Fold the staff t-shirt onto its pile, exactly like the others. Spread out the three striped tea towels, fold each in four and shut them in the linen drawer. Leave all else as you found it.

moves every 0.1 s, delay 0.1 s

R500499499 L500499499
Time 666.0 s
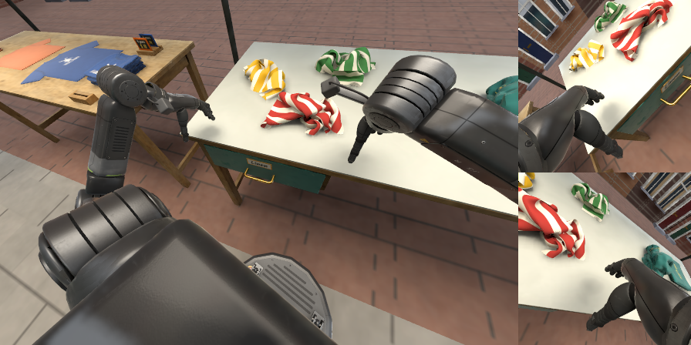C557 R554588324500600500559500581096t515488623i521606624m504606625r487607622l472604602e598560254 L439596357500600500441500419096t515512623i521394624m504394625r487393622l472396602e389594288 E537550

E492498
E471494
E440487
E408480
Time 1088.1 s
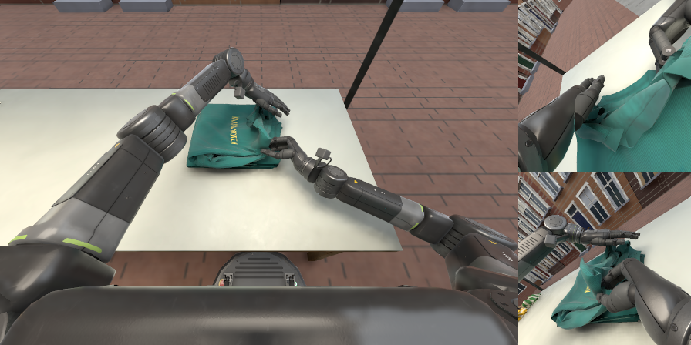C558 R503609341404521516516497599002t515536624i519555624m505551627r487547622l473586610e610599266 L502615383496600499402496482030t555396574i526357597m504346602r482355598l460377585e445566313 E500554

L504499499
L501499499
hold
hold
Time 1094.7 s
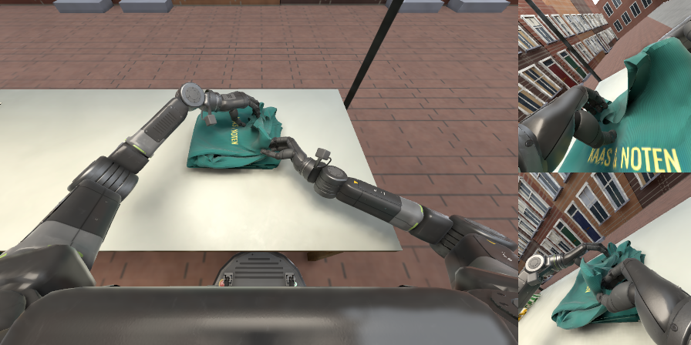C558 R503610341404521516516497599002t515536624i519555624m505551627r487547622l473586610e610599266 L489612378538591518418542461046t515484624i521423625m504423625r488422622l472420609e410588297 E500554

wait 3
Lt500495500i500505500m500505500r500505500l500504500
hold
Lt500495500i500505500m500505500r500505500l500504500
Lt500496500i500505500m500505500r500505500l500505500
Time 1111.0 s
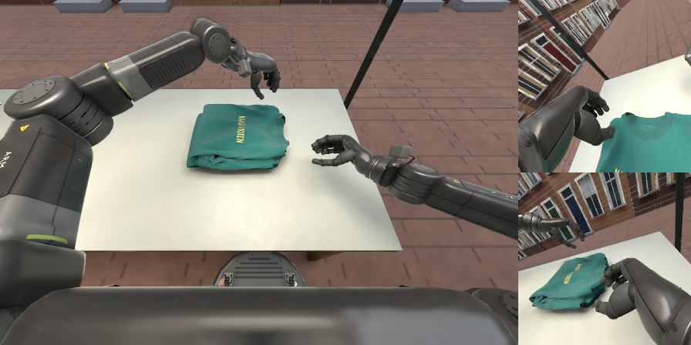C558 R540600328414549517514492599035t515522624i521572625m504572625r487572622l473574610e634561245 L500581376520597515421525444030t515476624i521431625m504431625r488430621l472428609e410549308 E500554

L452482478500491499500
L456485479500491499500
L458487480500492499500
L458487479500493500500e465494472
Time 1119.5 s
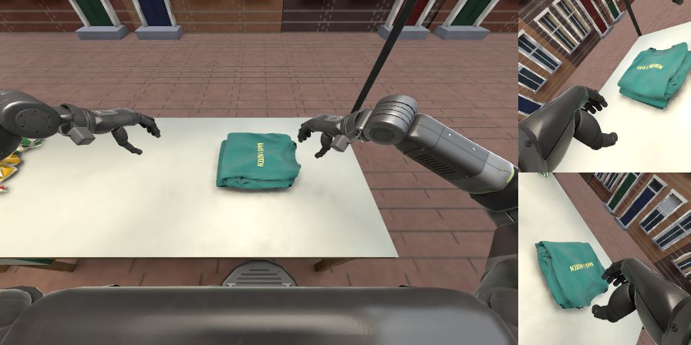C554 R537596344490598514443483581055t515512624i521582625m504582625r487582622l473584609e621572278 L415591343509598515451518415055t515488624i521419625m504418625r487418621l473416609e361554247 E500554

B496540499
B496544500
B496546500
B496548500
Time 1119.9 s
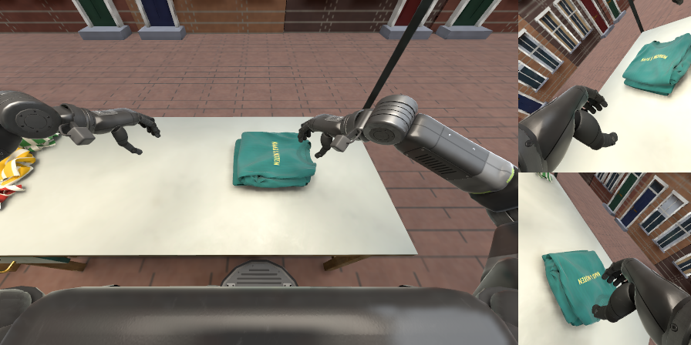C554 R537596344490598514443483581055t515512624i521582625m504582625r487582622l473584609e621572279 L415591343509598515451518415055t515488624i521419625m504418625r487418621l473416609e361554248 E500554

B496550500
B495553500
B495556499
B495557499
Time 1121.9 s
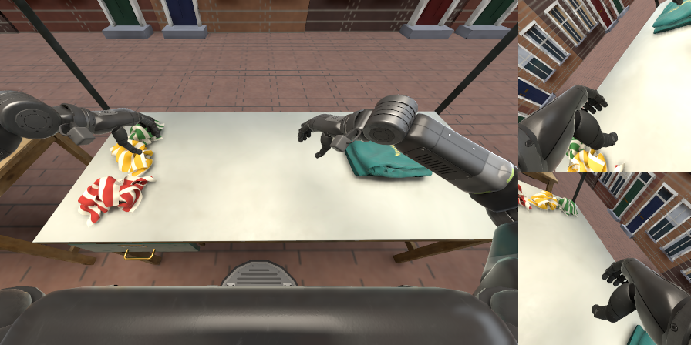C554 R538596344490599514443483581055t515512624i521582625m504582625r487582622l473584609e622572279 L415591344509598515451518415055t515488624i521419625m504418625r487418621l473416609e362554248 E500554

B494563499
B494562500
B495561500
B495559500
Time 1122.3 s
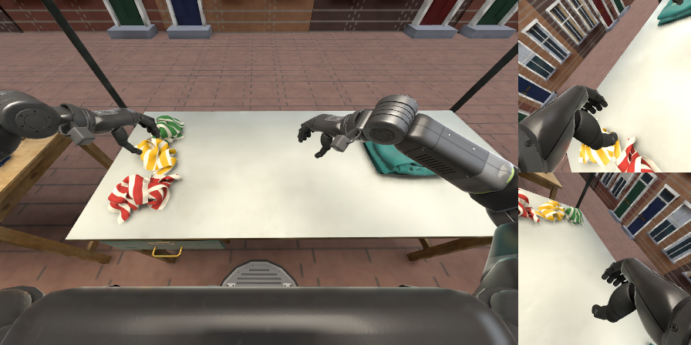C554 R538596344490599514443483581055t515512624i521582625m504582625r487582622l473584609e625572279 L415591344509598515451518415055t515488624i521419625m504418625r487418621l473416609e365554248 E500554

B495557499
B495554500
B495552500
B495550500
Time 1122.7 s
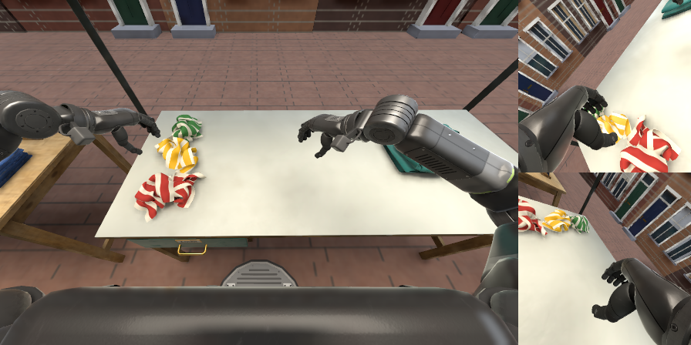C554 R538596344490599514443483581055t515512624i521582625m504582625r487582622l473584609e625572279 L415591343509598515451518415055t515488624i521419625m504418625r487418621l473416609e365554248 E500554

B496547499
B496545500
B496542500
B496539500
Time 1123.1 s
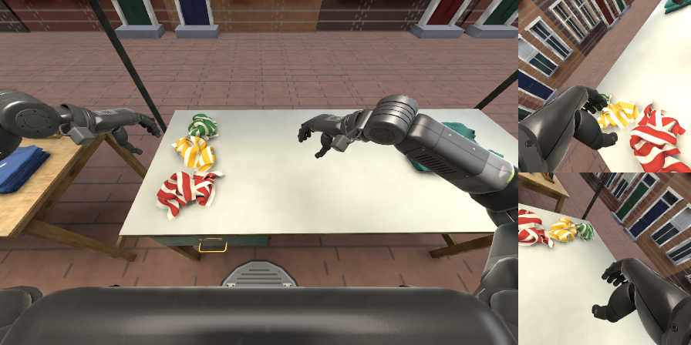C554 R538596344490599514443483581055t515512624i521582625m504582625r487582622l473584609e625572279 L415591343509598515451518415055t515488624i521419625m504418625r487418621l473416609e365554248 E500554

B497535499
B497533500
B497530500
B498526500
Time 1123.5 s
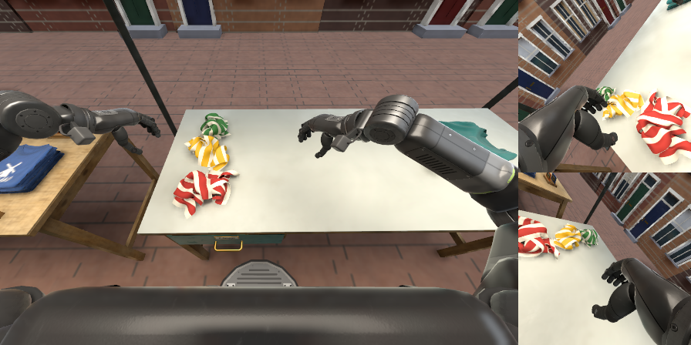C554 R538596344490599514443483581055t515512624i521582625m504582625r487582622l473584609e622572278 L415591343509598515451518415055t515488624i521419625m504418625r487418621l473416609e362554248 E500554

B498523500
B498519500
B499515500
B499512500
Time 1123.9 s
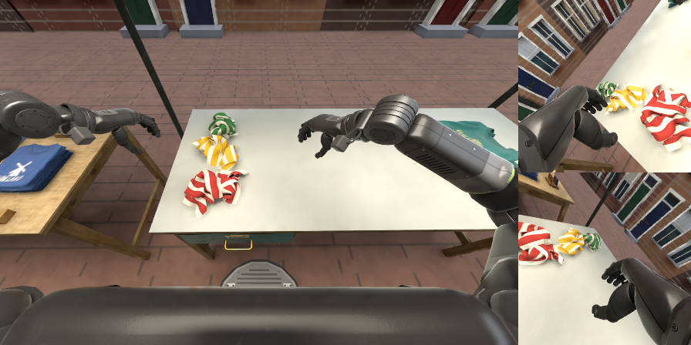C554 R538596344490599514443483581055t515512624i521582625m504582625r487582622l473584609e623572279 L415591344509598515451518415055t515488624i521419625m504418625r487418621l473416609e363554248 E500554

B499509500
B499505500
hold
hold
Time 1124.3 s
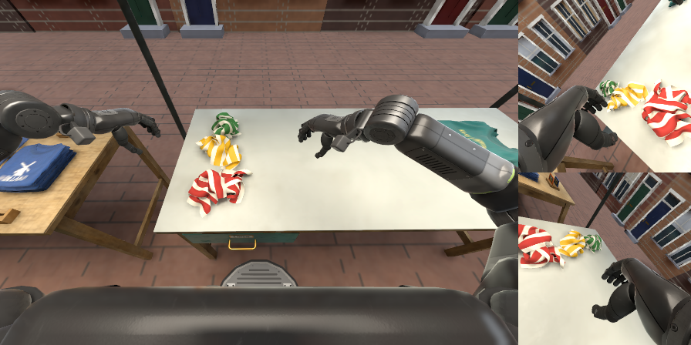C554 R538596344490599514443483581055t515512624i521582625m504582625r487582622l473584609e623572278 L415591344509598515451518415055t515488624i521419625m504418625r487418621l473416609e363554248 E500554

hold
hold
hold
R492504494501499501500t500504500i500496500m500496500r500496500l500496500 L500503495500504500500
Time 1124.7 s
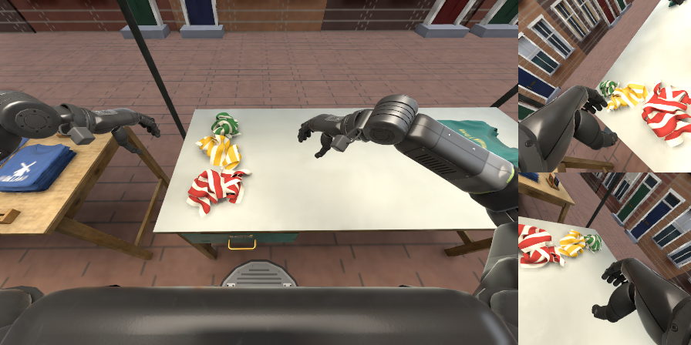C554 R538596344490599514443483581055t515512624i521582625m504582625r487582622l473584609e622572279 L415591343509598515451518415055t515488624i521419625m504418625r487418621l473416609e362554248 E500554

R483509487503499502500t500505500i500498500m500499500 L501508490499508501500
R475515482505498503500t501515498i500493499m500496499 L501513486499512502500
R470518479505498504500t500501500i500499500m500499500l500499500 L501515484499515502500
R467521479505497505500t501509499i500494500m500495500 L500516483498516501500
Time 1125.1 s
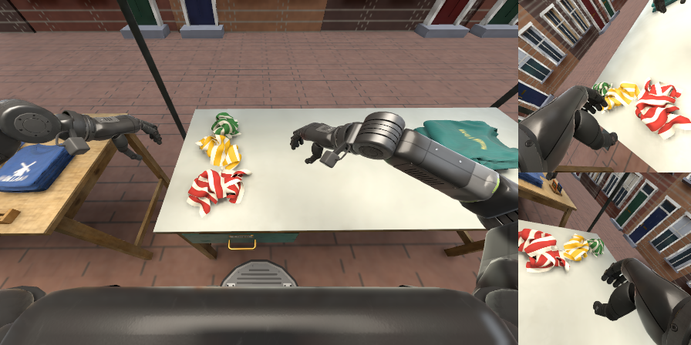C554 R528602338486597519442476578041t515522623i521576625m504578625r487578622l472581609e620578279 L415596338509599513438516423055t515488624i521419625m504418625r487418621l473416609e362553245 E500554

R466521480506497505500t500494501i500501501m500499501 L501518483498516501500
R466521482506497504500 L501518484498516502500
R466521483506497504500m500501500 L501518485498517502500
R467521486506497505500 L501518486498517502500
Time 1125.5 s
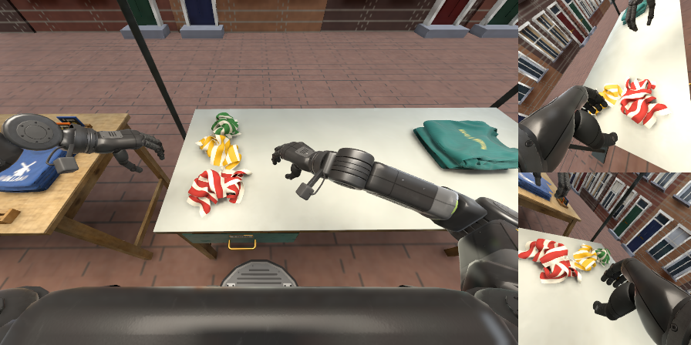C554 R515610332480595525441467574045t515518624i521577626m504577626r487578622l472580609e615587279 L415603332509599509423513437055t515488624i521419625m504418625r487418621l473416609e362553244 E500554

R467522489506498505500 L502519486498516502500
R467522492505498504500 L502519486498516502500
R466522494505498504500e473528497 L503520487499516502500
R465521496505498504500 L505523487499516503500
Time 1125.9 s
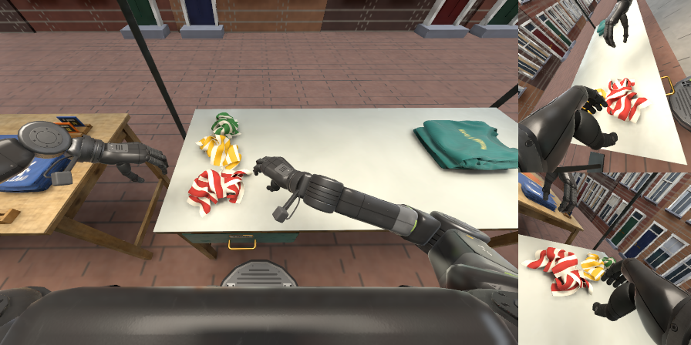C554 R499620327472590533441457568046t515516624i521577626m504577625r487578622l472580609e602604277 L416613326508600504409509460055t515488624i521419625m504418625r487418621l473416609e362556246 E500554

R464521497505499504500 L506525487499516503500
R463521497504499504500 L508527486499516503500
R464522497504499504500 L509526487500516503500
R465523498505499505500 L509524488500516503500
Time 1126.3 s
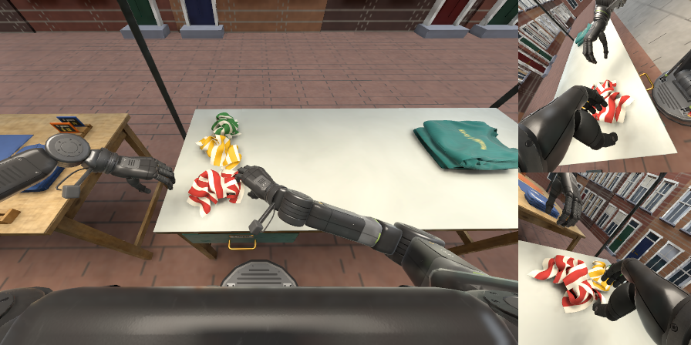C554 R485628326467587537442451565046t515516624i521577626m504577625r487578622l472580609e592613275 L418622320505600501402505479055t515488624i521419625m504418625r487418621l473416609e363559248 E500554

R467523498505499505500e471520487 L508520490499516503500
R470525498505499504500 L507515493499516503500
R473527500504499504500 L505509496499514502500
R477531506 L503504498500509502500
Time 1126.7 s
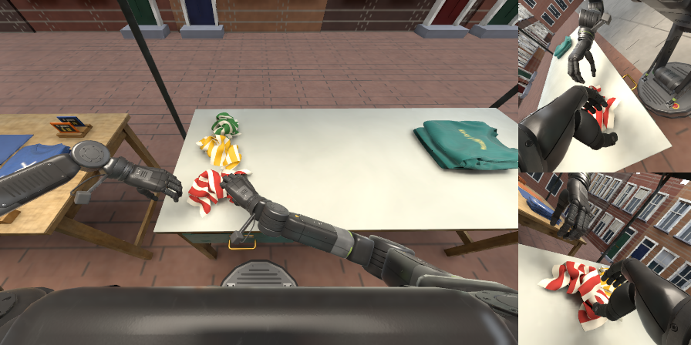C554 R471638326462582542444443560046t515516624i521577626m504577625r487578622l472580609e580621270 L421631317501600500400501502055t515488624i521419625m504418625r487418621l473416609e364564253 E500554

R482532513
R487528515
R492521513
R497511508
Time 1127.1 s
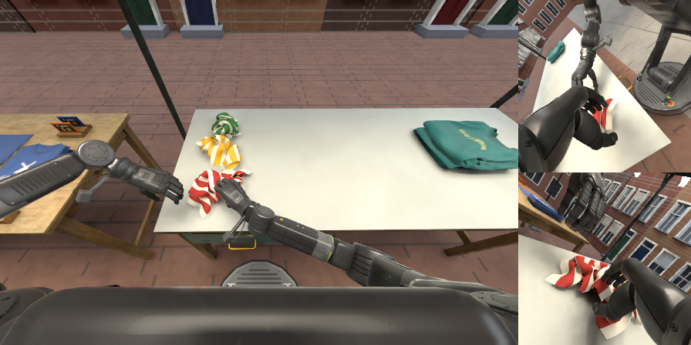C554 R463651331460581543445441559046t515516624i521577626m504577625r487578622l472580609e570626266 L421631316500600500400500507055t515488624i521419625m504418625r487418621l473416609e365566255 E500554

hold
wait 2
Rt500503500i500496500m500497500r500497500l500497500
Rt500505500i500494500m500495500r500495500l500495500
Rt500505500i500494500m500495500r500495500l500495500
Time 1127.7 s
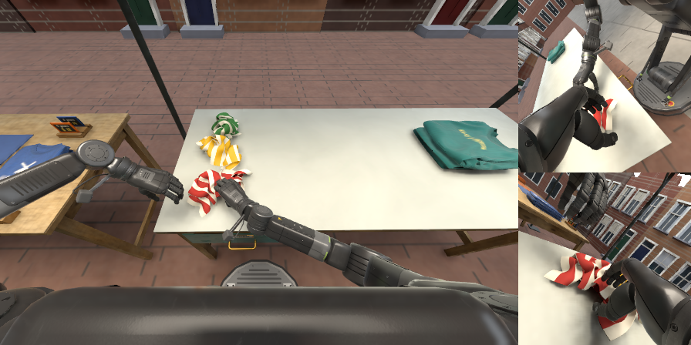C554 R463652332460581543445441559045t515517624i521576626m504577625r487577622l472580609e568626266 L421631317500600500400500507055t515488624i521419625m504418625r487418621l473416609e365566255 E500554

Rt500505500i500494500m500495500r500495500l500495500
Rt500504500i500494500m500495500r500495500l500495500
Rt500504500i500494500m500495500r500495500l500495500
Rt500504500i500493500m500495500r500495500l500495500
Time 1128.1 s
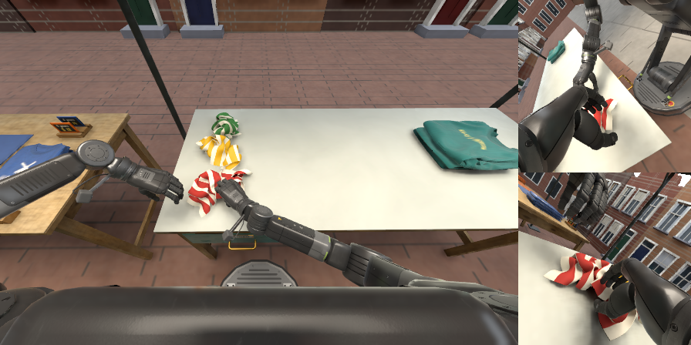C554 R463652332460581543445441559030t515523624i521567626m504569625r487570622l472572609e568626266 L421631316500600500400500507055t515488624i521419625m504418625r487418621l473416609e365566255 E500554

Rt500504500i500493500m500495500r500495500l500495500
Rt500504500i500493500m500495500r500495500l500495500
Rt499505500i500493500m500495500r500495500l500495500
Rt499505500i500493500m500495500r500495500l500495500
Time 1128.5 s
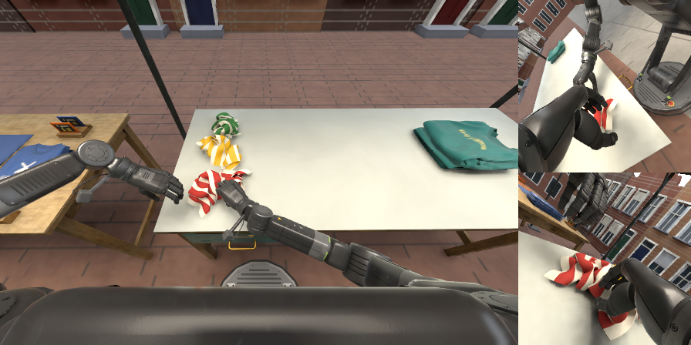C554 R463652332460581543445441559018t516528625i521559626m504563626r487564622l472566609e568626266 L421631316500600500400500507055t515488624i521419625m504418625r487418621l473416609e365566255 E500554

Rt500505500i500493499m500495500r500495500l500495500
Rt500505500i500492499m500494500r500495500l500495500
Rt500505500i500494499m500494500r500495500l500495500
Rt500505500i500495499m500494500r500495500l501495500
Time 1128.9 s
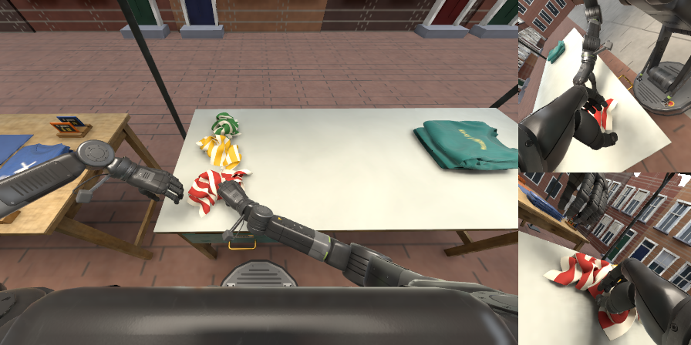C554 R463652332460581543445441559006t515533625i521551625m504557626r487558622l472560609e568626266 L421631316500600500400500507055t515488624i521419625m504418625r487418621l473416609e365566255 E500554

Rt500505500m500494500r500494500l501495500
Rt500506500m500494500r500494500l500495500
Rt500507499m500495499r500494500l500495500
Rt500508499l500495500
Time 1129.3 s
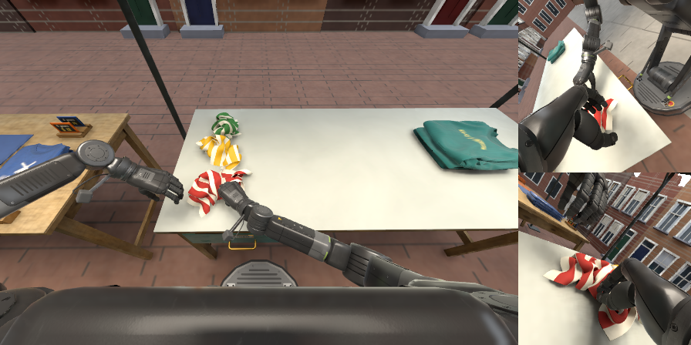C554 R463652332460581543445441559000t515538625i521548625m504549626r487550622l472553609e568626266 L421631316500600500400500507055t515488624i521419625m504418625r487418621l473416609e365566255 E500554

Rt500508499
Rm500499500
Rt501509497i499495498m500498499
Rt503521491i498489495m501494497
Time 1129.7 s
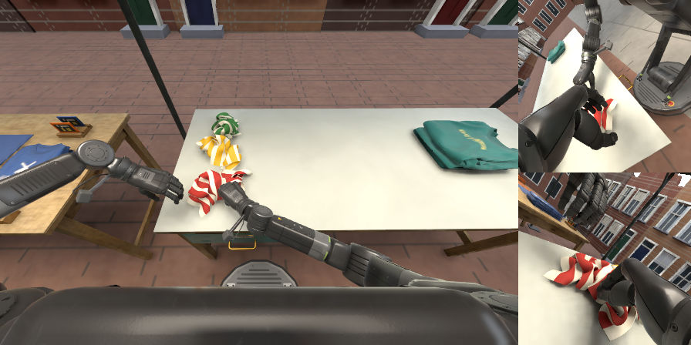C554 R463652332460581543445441559000t514541626i521550626m504548626r487547622l472549609e568626266 L421631316500600500400500507055t515488624i521419625m504418625r487418621l473416609e365566255 E500554

Rt504531485i498483492m501491495
Rt505532483i498481491m501490494
Rt505531484m501491495
Rm501491495
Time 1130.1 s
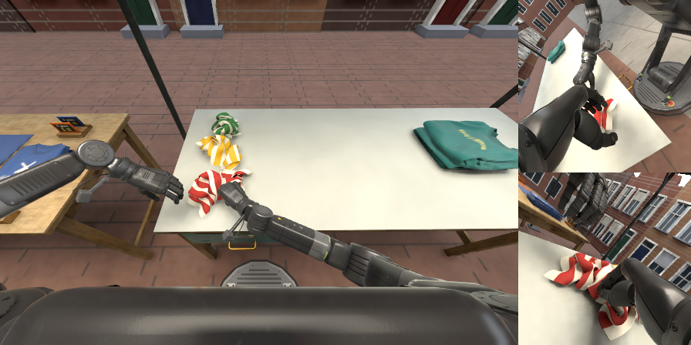C554 R463652332460581543445441559000t514545624i522550626m504547625r487547622l472549609e568626266 L421631316500600500400500507055t515488624i521419625m504418625r487418621l473416609e365566255 E500554

hold
Rt504529485
Rt504528485
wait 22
R503493500
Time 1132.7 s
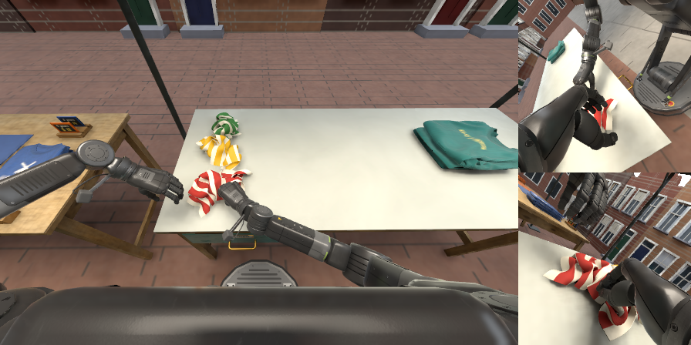C554 R463652332460581543445441559000t514546623i523550626m504547626r487547622l472549609e568626266 L421631316500600500400500507055t515488624i521419625m504418625r487418621l473416609e365566255 E500554

R505486499e508496508
R509481498e512494510
R512478498
R514479497
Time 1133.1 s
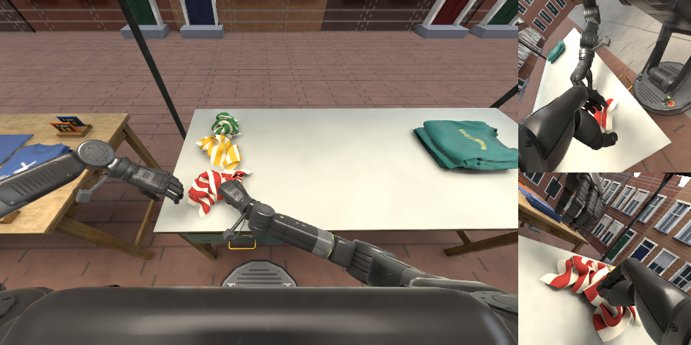C554 R464648332460581543445441559000t514546623i523550626m504547626r487547622l472549609e571625268 L421631316500600500400500507055t515488624i521419625m504418625r487418621l473416609e365566255 E500554

R515481497
R516483497500502500500t501497501i498500500m500503500r500504500l500504500
R518484498500503499500t500496501i499501500m499503500
R520486497499504499500t500497500m499503500r500503500
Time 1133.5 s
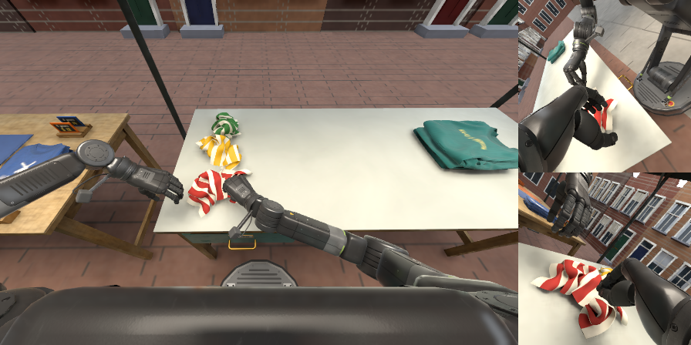C554 R470640330461581543446441560000t515545624i522551626m504548626r487548622l472549609e578622270 L421631316500600500400500507055t515488624i521419625m504418625r487418621l473416609e365566255 E500554

R521486498499504499500t500501499
R522488497499504500500i501500500
R524489498499503500500t501504499i500501500m500499500e518493498
R526491498499503499500e520492497
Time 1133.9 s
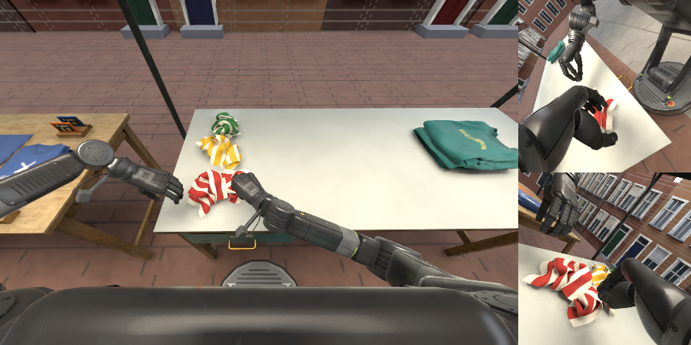C554 R479634329464582545448443564000t514541624i522549625m503551626r487551622l472553609e584621268 L421631316500600500400500507055t515488624i521419625m504418625r487418621l473416609e365566255 E500554

R526492499500503499500i500501500e520492496
R522495498500503500500t501503499
R517497499499503500500m501500499
R510498499
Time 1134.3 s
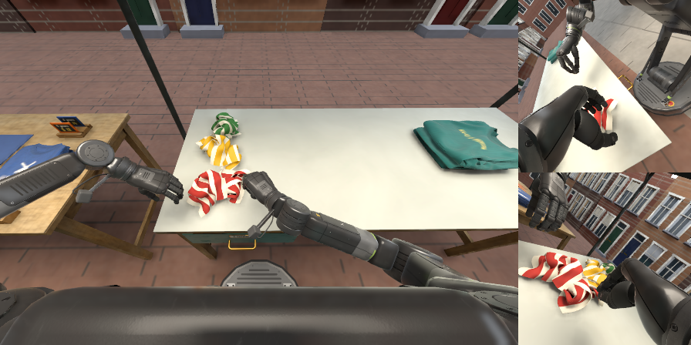C554 R489631329466582546451443566000t513540624i521549625m503550626r487551622l472553609e592618266 L421631316500600500400500507055t515488624i521419625m504418625r487418621l473416609e365566255 E500554

hold
Rt501504499m500499500
hold
hold
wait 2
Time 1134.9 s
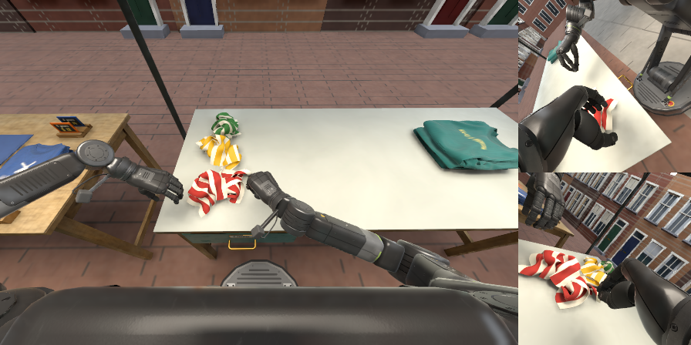C554 R491631328467583545452444567000t513540624i522549625m504550625r487551622l472553609e593617266 L421631316500600500400500507055t515488624i521419625m504418625r487418621l473416609e365566255 E500554

Rt501503499
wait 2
Rt501504499
L502499500t500497500i500502500m500502500r500502500l500501500
R506498500t501496500i501509502m500507501r499507501l499507501 L510502499500501500500t500495500m500501500r500503500l500504500
R513496500t500481501i503525504m500519502r499518501l498516502 L519506498500502500500t501488499i500506500m500503499l500503500
R520494501t501470500i501535501m500528501r500529501l499528501 L528512497500503500500t500499500i500501500m500501500
R524491502t500473499m500526499r501522499l501525499 L533515497500503500500i500501500m500502500
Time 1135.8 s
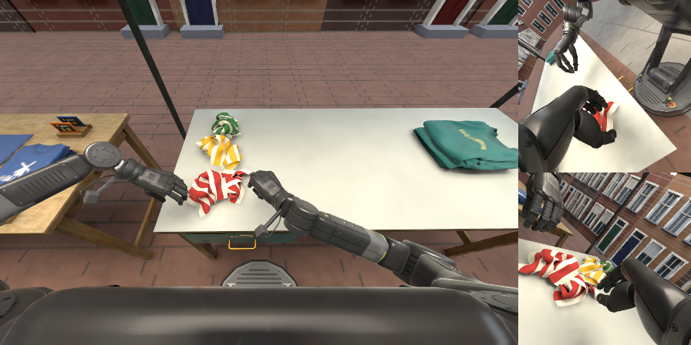C554 R495630329467583545452444567030t514524625i523569629m504568627r486569623l470569611e598615265 L427634316500600500400500510044t516480624i521423625m504421625r487421621l473419609e366569257 E500554

R526490502t501484499i498516497 L533517497500503500500i500499500e508514515
R527489502i499506498r500507499l502508498 L530518497500503500500
R527489502t501499500i499502499 L523518498500503500500
R528488503m500501500r500504500e526476497 L518519498500503500500
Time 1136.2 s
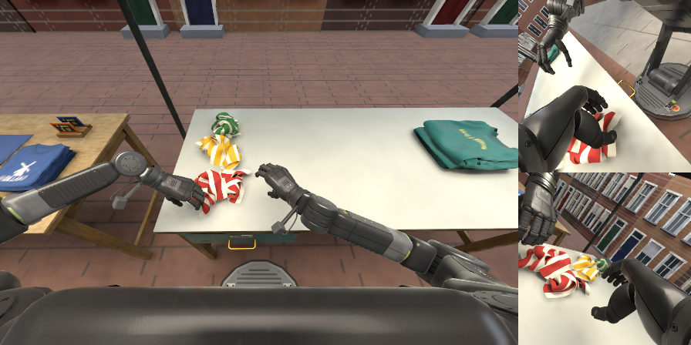C554 R505626329467583545452444567061t515508624i522585626m504583625r487582622l472586609e605610263 L438641315500600500401500514048t515485624i521422625m504422625r487421621l473419609e369574262 E500554

R528487504i499500500 L513520499
R529487504 L509522500
R529486504 L507523500
R529485505 L505523500
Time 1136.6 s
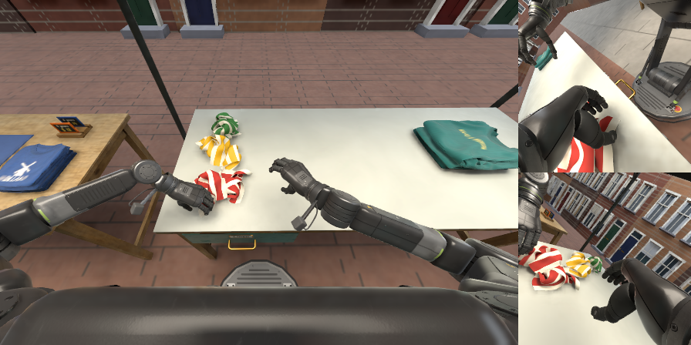C554 R518620331467583545452444567061t515509624i521585626m504584625r487585622l473587609e618597261 L443651315500600500401500516048t515485624i521422625m504422625r487421621l473419609e373581266 E500554

R524487505 L503520499
R518490504 L502515500
R510494502 L501508500
hold
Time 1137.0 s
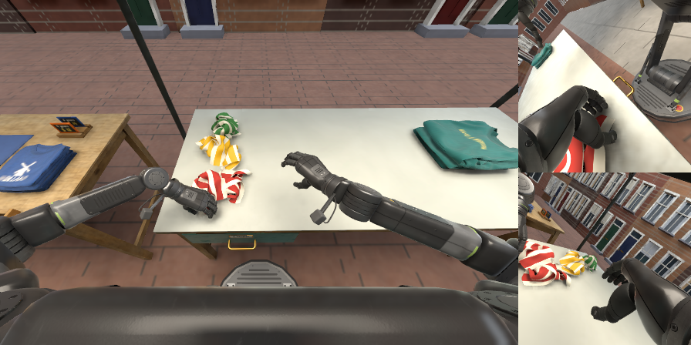C554 R525616333467583545452444567061t515509624i521585626m504584625r487585622l473587609e623590259 L444658315500600500401500516048t515485624i521422625m504422625r487421621l473419609e374584266 E500554

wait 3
Lt500498500i500502500m500502500r500502500l500501500
Lt500495500i500505500m500505500r500505500l500504500
hold
Lt500495500i500505500m500505500r500505500l500504500
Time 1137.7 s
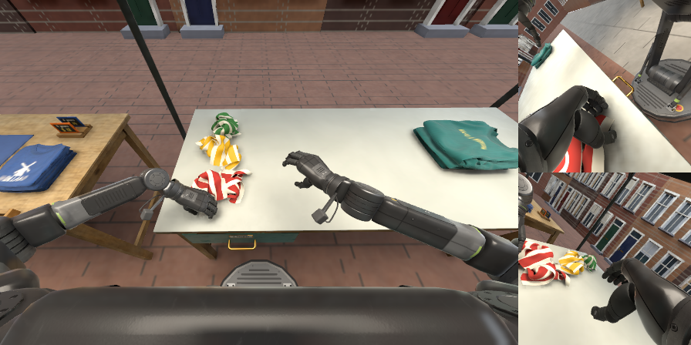C554 R526616333467583545452444567061t515509624i521585626m504584625r487585622l473587609e623589258 L444658315500600500401500516042t515482624i521425625m504425625r487424621l473421609e374584266 E500554

Lt500496500i500505500m500505500r500505500l500504500
Lt500496500i500505500m500505500r500505500l500504500
Lt500496500i500505500m500505500r500505500l500504500
Lt500496500i500505500m500505500r500505500l500504500
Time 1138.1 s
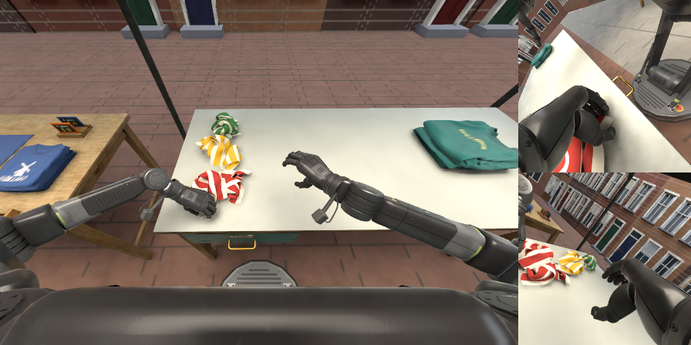C554 R526616333467583545452444567061t515509624i521585626m504584625r487585622l473587609e623589258 L444658315500600500401500516032t515478624i521431625m504431625r488429621l473426609e374584266 E500554

Lt500496500i500505500m500505500r500505500l500504500
Lt500496500i500505500m500505500r500505500l500505500
Lt500496500i500505500m500505500r500505500l500505500
Lt500495500i500505500m500505500r500505500l500505500
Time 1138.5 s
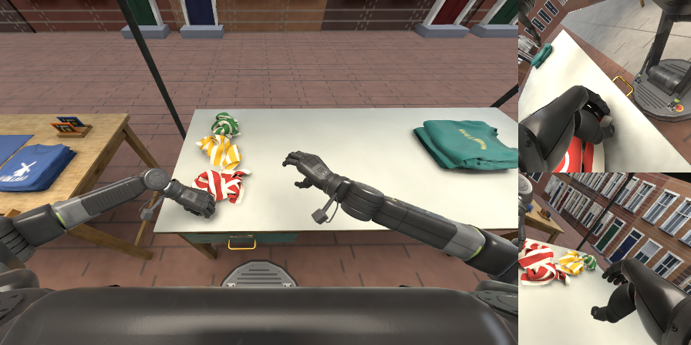C554 R526616333467583545452444567061t515509624i521585626m504584625r487585622l473587609e623589258 L444658315500600500401500516020t515473624i521438625m504438625r488436622l472432609e374584266 E500554

Lt500495500i500505500m500505500r500505500l500506500
Lt500495500i500505500m500505500r500505500l500506500
Lt499495500i500505500m500505500r500505500l500506500
Lt499495500i500505500m500505500r500505500l500506500
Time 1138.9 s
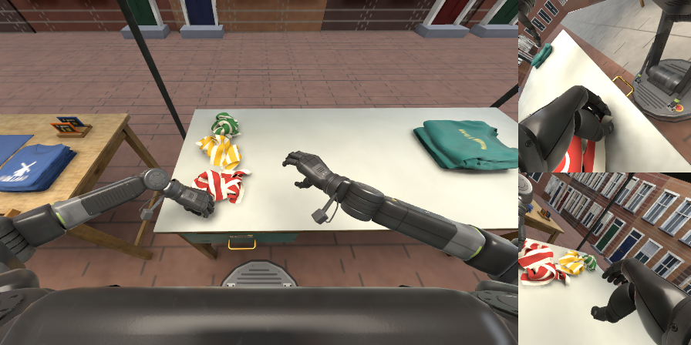C554 R526616333467583545452444567061t515509624i521585626m504584625r487585622l473587609e623589258 L444658315500600500401500516008t516467625i521444626m504444625r487443622l472439610e374584266 E500554

Lt500495500i500506500m500505500r500505500l500506500
Lt500495500i500506500m500505500r500505500l500506500
Lt500494500i500506499m500505500r500505500l500506500
Lt500493500m500505500r500505500l501505500
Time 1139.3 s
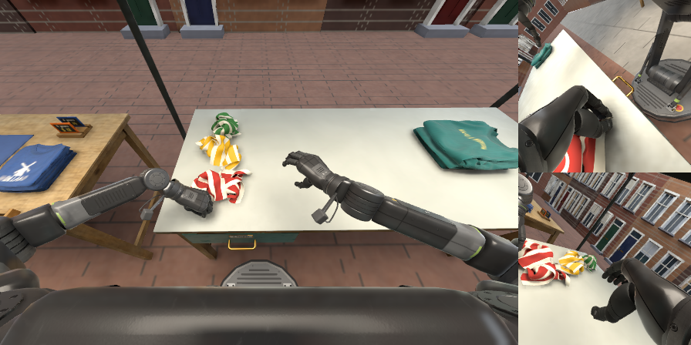C554 R526616333467583545452444567061t515509624i521585626m504584625r487585622l473587609e623589258 L444658315500600500401500516000t515463625i521448626m504449626r487448622l472446610e374584266 E500554

Lt501492498m500503499
Lt502479492i498512495m501506496
Lt504468485i498518492m501510494
Lt504464482i498519491m501511494
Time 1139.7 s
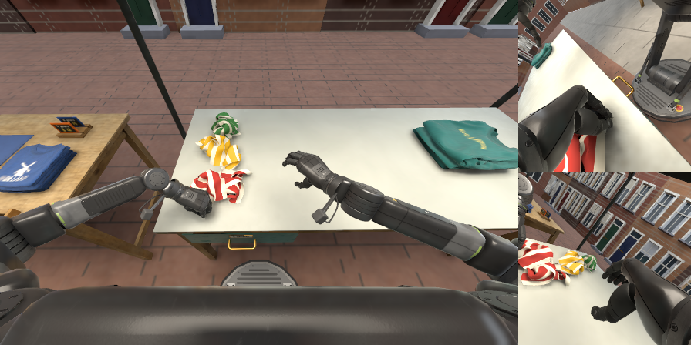C554 R526616333467583545452444567061t515509624i521585626m504584625r487585622l473587609e623589259 L444658315500600500401500516000t514462626i521450625m504450626r487453622l473451610e374584266 E500554

Li499519491
Lt505465483
hold
hold
L500497501
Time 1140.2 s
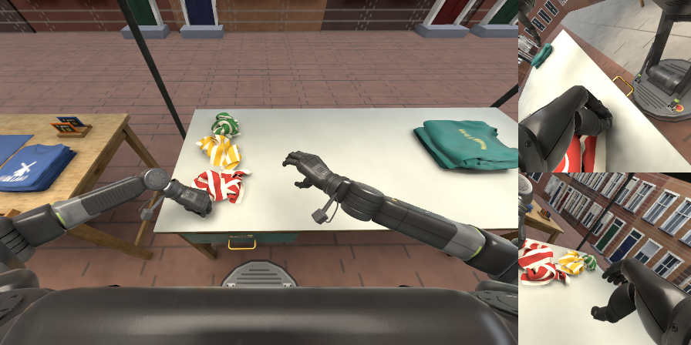C554 R526616333467583545452444567061t515509624i521585626m504584625r487585622l473587609e623589258 L444658315500600500401500516000t514461625i521449626m505450626r487453622l473451610e374584266 E500554

L500493501
L500490502
L500489502
L500488502
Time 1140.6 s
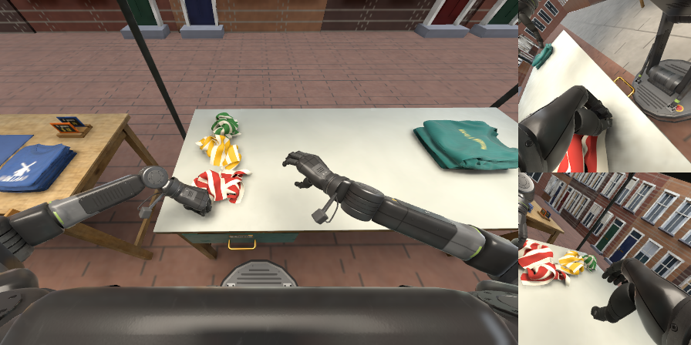C554 R526616333467583545452444567061t515509624i521585626m504584625r487585622l473587609e623589258 L444655315500600500401500516000t514461625i521449626m505450626r487453622l473451610e374583267 E500554

L500488502
L500490502
L500492501
hold
